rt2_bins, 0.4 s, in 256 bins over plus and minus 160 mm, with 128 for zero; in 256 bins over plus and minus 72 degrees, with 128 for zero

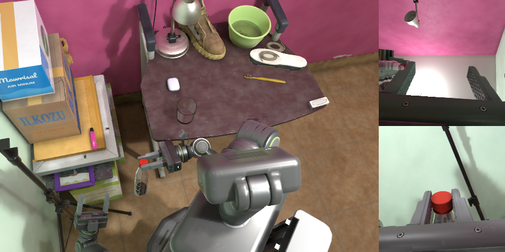R 360 -83 880, 65 76 6, 72 -60 -35, 29. L 464 77 742, 23 -70 68, 70 60 39, 80. Camera 122 235 1980, 14 -43 -89, -86 -50 10

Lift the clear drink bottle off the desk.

0 189 132 137 153 137 125 255 129 131 126 127 130 128 70
